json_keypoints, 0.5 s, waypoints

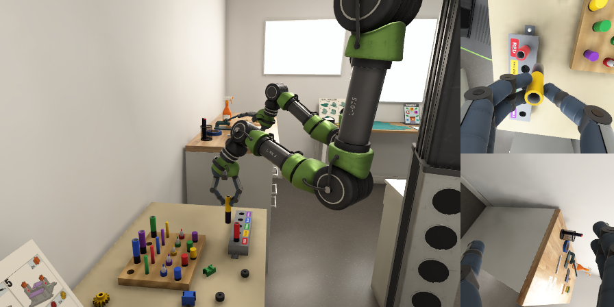R 569 -374 320, 80 -25 -54, 52 -16 84, 126, tips 0 -75 146, 12 74 147, -12 74 147. L 462 71 171, -5 -2 -100, 95 31 -6, 12, tips 0 15 145, 12 -15 147, -12 -15 147. Base. Camera 73 888 594, 40 -87 -28, -91 -42 0
{"right": {"points": [472.7, -344.3, 385.5, 530.9, -362.2, 258.9, 606.8, -386.1, 381.4], "thumb": [0.0, -74.9, 145.6], "index": [11.5, 73.7, 146.7], "middle": [-11.5, 73.7, 146.7]}, "left": {"points": [468.7, 72.9, 290.7, 477.6, 75.8, 170.0, 446.9, 65.6, 171.8], "thumb": [0.0, 14.9, 145.0], "index": [11.5, -14.6, 146.7], "middle": [-11.5, -14.5, 146.7]}, "base": [0.0, 0.0, 0.000]}

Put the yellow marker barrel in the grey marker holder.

{"right": {"points": [472.7, -344.4, 385.4, 531.0, -362.3, 258.8, 606.8, -386.2, 381.4], "index": [11.5, 73.6, 146.8], "middle": [-11.5, 73.6, 146.8]}, "left": {"points": [447.0, 40.7, 252.6, 453.6, 42.3, 132.0, 426.3, 33.8, 133.7], "thumb": [0.0, 12.8, 145.0], "index": [11.5, -12.7, 146.2], "middle": [-11.5, -12.6, 146.2]}}
